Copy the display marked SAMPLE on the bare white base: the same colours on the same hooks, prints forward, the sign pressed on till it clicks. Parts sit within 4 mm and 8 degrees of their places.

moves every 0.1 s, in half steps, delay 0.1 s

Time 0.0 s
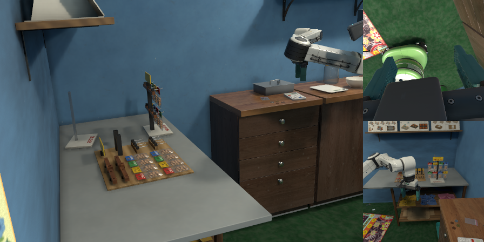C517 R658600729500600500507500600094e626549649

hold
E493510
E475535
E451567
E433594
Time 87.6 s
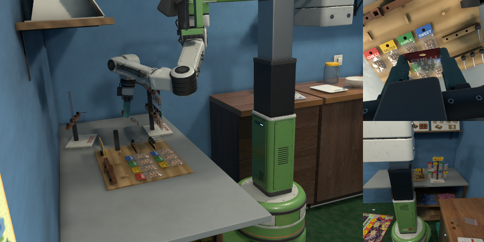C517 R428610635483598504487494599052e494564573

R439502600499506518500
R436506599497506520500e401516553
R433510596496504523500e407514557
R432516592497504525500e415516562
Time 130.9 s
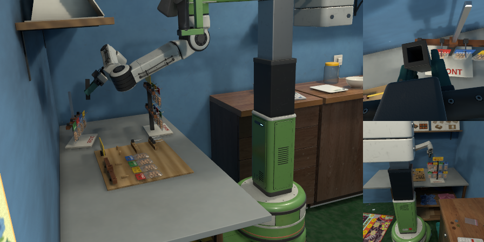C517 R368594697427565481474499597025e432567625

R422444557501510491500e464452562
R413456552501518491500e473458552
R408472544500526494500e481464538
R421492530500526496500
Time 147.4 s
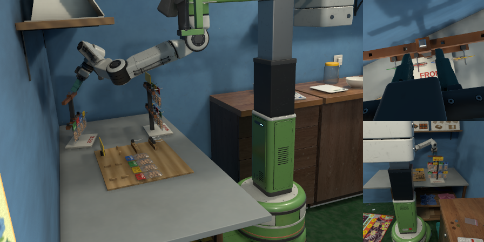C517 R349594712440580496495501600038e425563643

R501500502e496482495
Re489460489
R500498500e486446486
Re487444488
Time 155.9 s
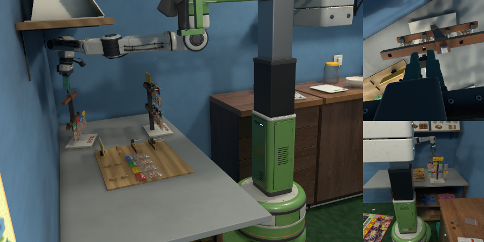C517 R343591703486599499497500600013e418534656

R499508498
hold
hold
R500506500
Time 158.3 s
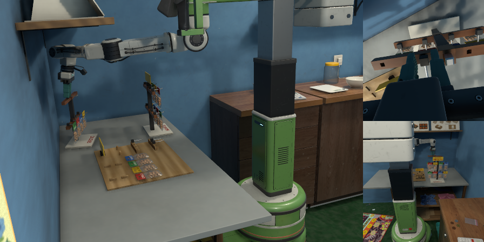C517 R342599702483599499495501600024e419538654

R561452495500494504500
R585462492500492504500
R601474489500492504500
R608494489499494503500e519492423
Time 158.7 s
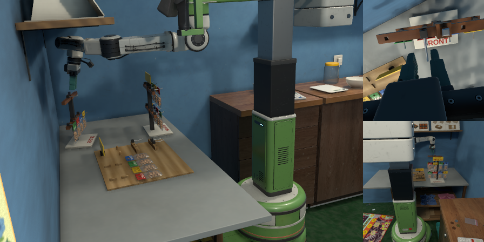C517 R354589701480598498492501600024e420534641

R607514487499494503500e520498432
R600540486e519514445
R591560485498496501500
R580576485
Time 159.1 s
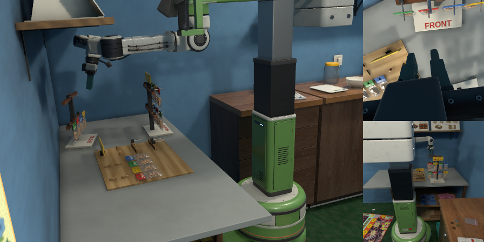C517 R376592699477597496488501599024e424534626

R570586487500500500500
R564590487e517548474
R563592485
R564588483500498500500
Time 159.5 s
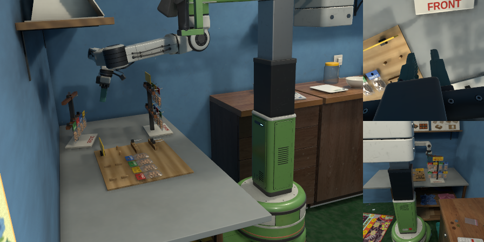C517 R391610696476597496487501599024e428544619

R568584481499496503500
R571580478498492505500e522544480
R575576476498490505500e524544480
R579570472499486507500e527546481
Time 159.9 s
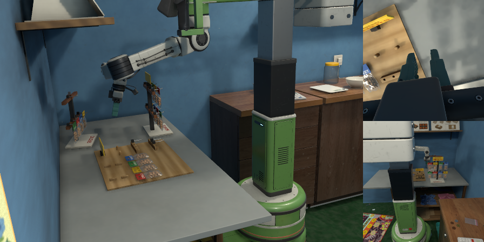C517 R406628692474596494484502599024e433555615

R583564471499484507500e529550482
R579560470499482507500e530548484
R568556471499482507500
R542548477499488507500
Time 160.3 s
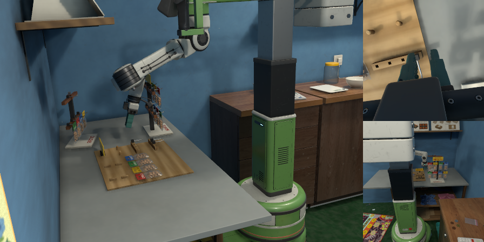C517 R423643685470595490473501596024e439565611

R516540487499494503500
R502524495
hold
hold
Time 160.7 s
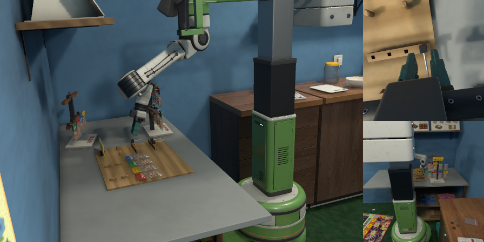C517 R428651682468594488467501594024e443571610

hold
R492516497
R484534493501498502500e501506504
R484540493e502510506
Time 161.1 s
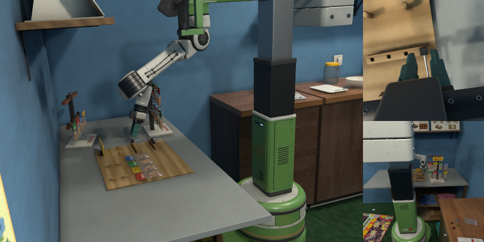C517 R427654681468594488467501594024e443572610

R488534496
R495520498
hold
hold
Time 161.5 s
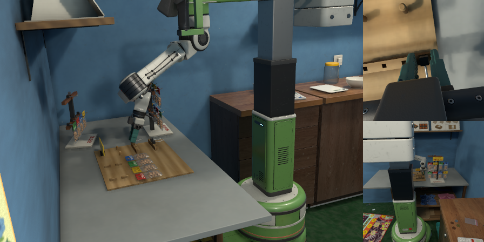C517 R425660681467594488466500594024e444574610

hold
R500500500500500500484
hold
hold
R500498500
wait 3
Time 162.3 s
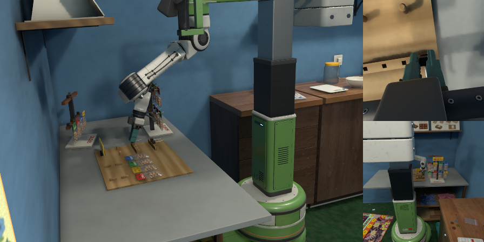C517 R425659681467594488466500594014e444574610

hold
R498488501
R498466501
R487448512499502498500
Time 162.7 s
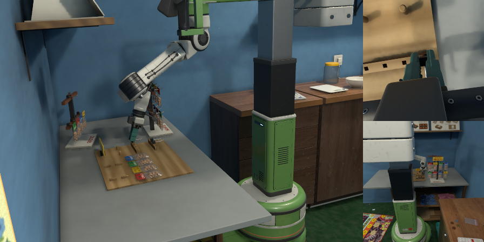C517 R424658681467594488466500594013e444573610

R468438532499504498500e470470521
R448432549499506498500e457464539
R441428556499506498500e455462544
R438426560501506497500e459464547
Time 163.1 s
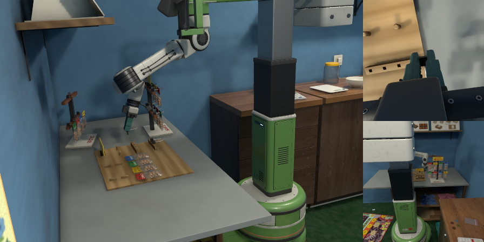C517 R417644688468594489469501595013e438567614

R436426560501506497500e460462551
R434426561499506498500e462460550
R434428561500506500500e464460555
R431432560e468460554
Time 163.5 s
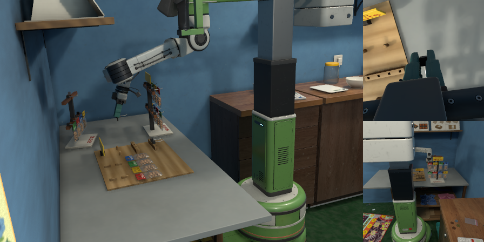C517 R403628701470595490473502596013e429559624

R427434560e471462557
R425438560e474464564
R423440561501500502500e477462565
R419442556500502504500
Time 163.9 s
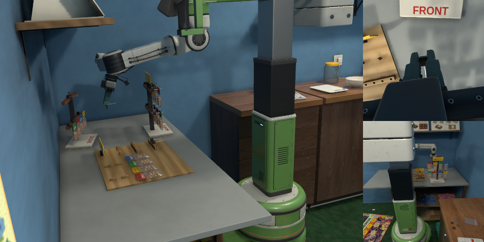C517 R387615714470595490474502597013e423551638

R414440548500504504500
R408440533500506504500
R404442519501510504500
R401444505501516504500e494464533
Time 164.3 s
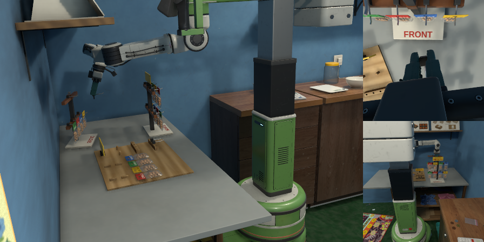C517 R368602723468594491477502597013e419543651

R398446494501520502500e496462527
R404450487499520503500
R416462484499518503500
R439484488501514502500
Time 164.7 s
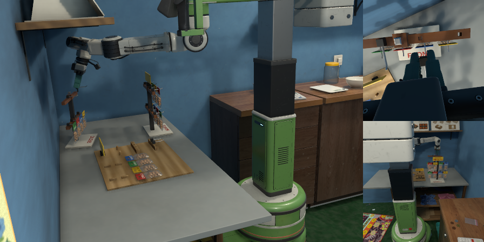C517 R348591722466594496491501600013e419536659

R467514492501508502500
R488526496
hold
hold
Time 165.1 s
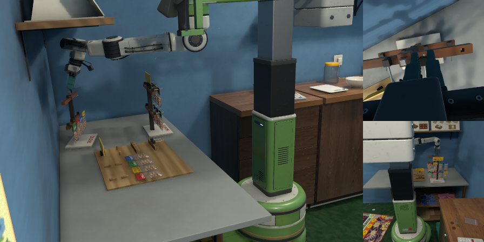C517 R341593721466594498496501600013e419537662

hold
hold
R501506497
R501512497
R501512497
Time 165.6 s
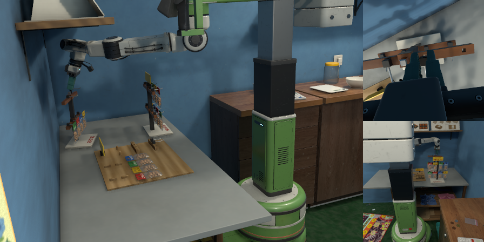C517 R342594721465594498496501600013e419537662

R499510498
R500512500
R500516500
R502524499
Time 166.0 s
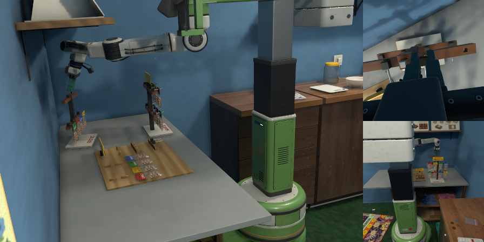C517 R341596720465594498496501600013e419539662

R502530499
R502532499
hold
hold
R502518499
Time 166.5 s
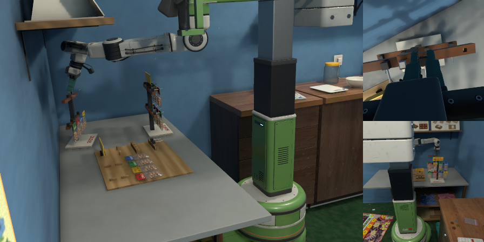C517 R341596721464593498496501600013e419539661

R502504499
R502488499
R502478499
R501482502
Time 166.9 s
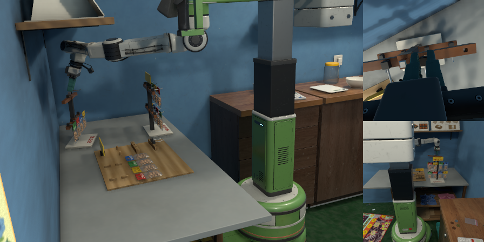C517 R341595720465594498496501600013e419539662

R501498502
hold
hold
hold
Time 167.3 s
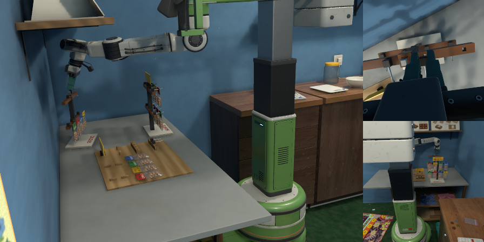C517 R342594721466594498496501600013e419538662

R498506501
R498514501
R498518501e501504504
R500518500e502502499
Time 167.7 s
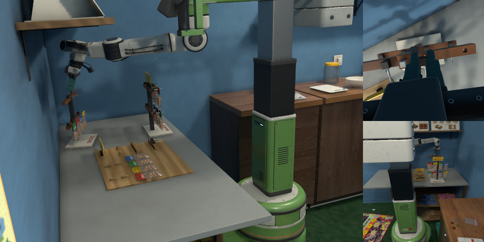C517 R341595721465594498496501600013e419539662

R502520499501500502500
R502522499501500504500
R500512500
R500504500
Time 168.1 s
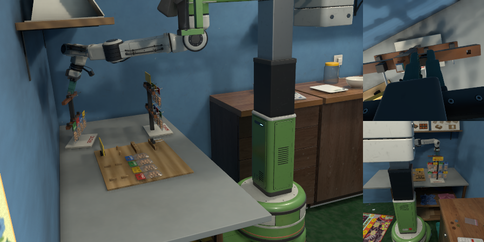C517 R341600721464593499496500600013e419540661

hold
hold
R500500500500500500510
R500500500500500500507
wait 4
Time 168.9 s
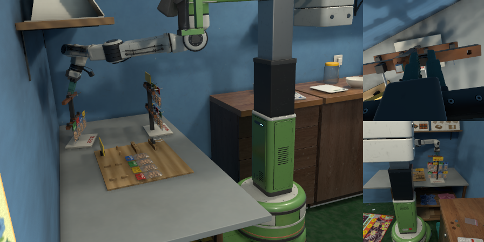C517 R341600721464593498496500600019e419541661

R504488500
R513468499
R531458496500498500500
R559466491501496502500
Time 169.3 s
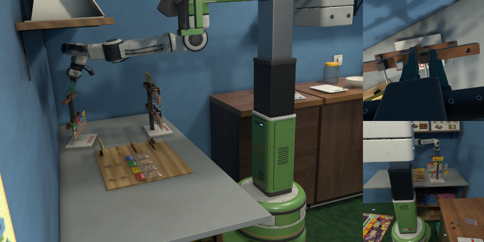C517 R342597721464593498496500600020e419539660

R582480484500496504500e503490428
R598492476499496507500e508490417
R605504471499498509500
R606516468499498507500
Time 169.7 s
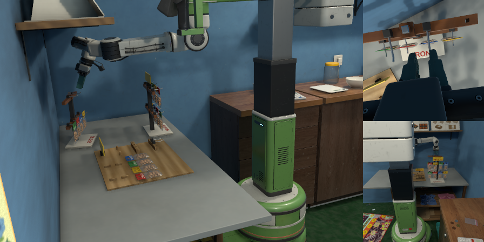C517 R358592718460592497493500600020e419537646

R601526466499498507500
R597536463499500509500e518516439
R592546461499502509500e519516445
R585556459499504509500
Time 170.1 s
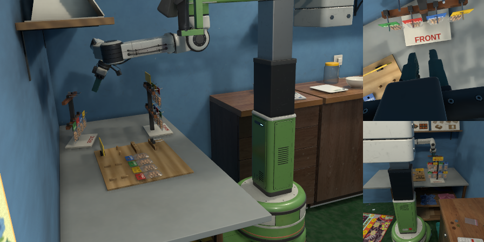C517 R379597710453588497492500600020e423540631

R580564457499506509500
R573568457499506509500
R573570457499504509500e525536460
R573570457499502507500
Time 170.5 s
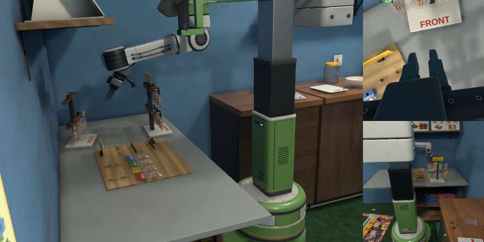C517 R396610701447585499496499600020e428547620

R575566457500500504500
R580564457501498502500
R584560457500494500500e528544478
R588556460499490498500e524544486
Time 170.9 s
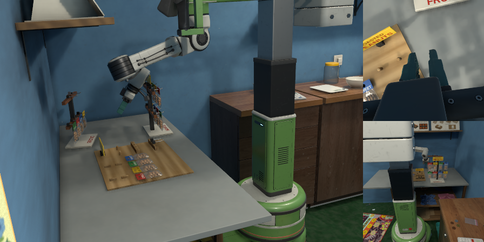C517 R413625692443582499497499600020e434556613

R590554462499488496500e527550487
R592550461500486494500e533554487
R597546463501482491500e535554490
R602542463500478489500e537556491
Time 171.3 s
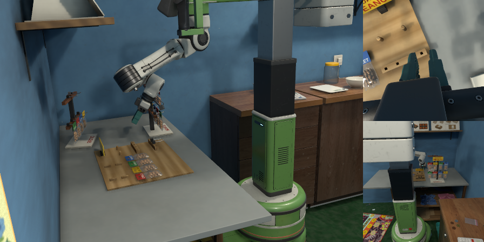C517 R432636683446584494488499599020e441566609

R600540464501476487500e542556492
R595538468501476487500e544554491
R571538473500480489500
R534538482499488492500
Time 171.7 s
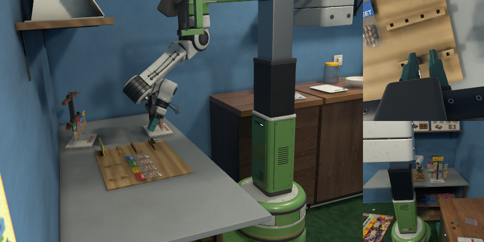C517 R453645676454588487472500596020e449578607

R507530491
R501514497
hold
R500500500
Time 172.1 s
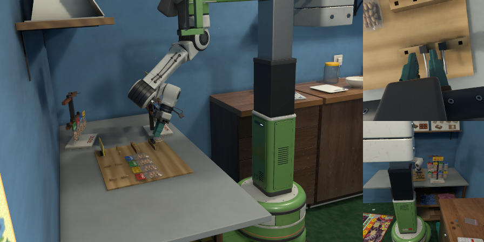C517 R457651673458589484467501594020e453581606

hold
R495508498502498499504
R486524493
R482534492
